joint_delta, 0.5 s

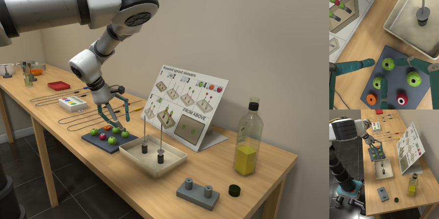R joints 103 -1 -114 107 -115 62 93, 429 179 80, 41 19 -89, -81 -38 -46, 45, tips 0 -29 199, 25 15 199, -25 14 200. Torso joints 423. Camera 288 -672 474, 33 87 -36, 93 -36 0

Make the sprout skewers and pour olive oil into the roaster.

R456480465461455478512501i500500500m500500500
